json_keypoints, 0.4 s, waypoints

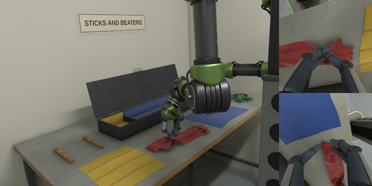R 314 -199 892, 0 0 -100, -97 26 0, 25, tips 0 -21 145, 12 21 147, -12 21 147. L 317 99 854, 4 0 -100, 34 94 2, 0, tips 0 -1 142, 12 4 145, -12 0 145. Base. Camera -289 822 1295, 72 -65 -24, -68 -73 -8
{"right": {"points": [314.1, -198.6, 1012.3, 335.2, -204.9, 892.2, 292.2, -193.3, 892.3], "thumb": [0.0, -21.1, 145.0], "index": [11.5, 20.6, 147.0], "middle": [-11.5, 20.7, 147.1]}, "left": {"points": [312.4, 98.8, 973.5, 320.9, 108.4, 853.7, 314.1, 89.6, 853.4], "thumb": [0.0, -0.9, 142.5], "index": [11.5, 3.6, 144.8], "middle": [-11.5, 0.5, 145.2]}, "base": [0.0, 0.0, 0.000]}

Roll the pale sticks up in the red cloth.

{"right": {"points": [313.9, -198.6, 1012.2, 334.9, -205.0, 892.2, 292.1, -193.4, 892.3], "thumb": [0.0, -21.1, 144.9], "index": [11.5, 20.9, 147.3], "middle": [-11.5, 21.1, 147.4]}, "left": {"points": [339.3, 89.7, 1001.1, 353.5, 97.6, 881.8, 342.1, 81.1, 881.0], "thumb": [0.0, -22.8, 127.5], "index": [11.5, 22.3, 133.0], "middle": [-11.5, 20.5, 133.1]}, "base": [-0.1, 0.0, 0.000]}
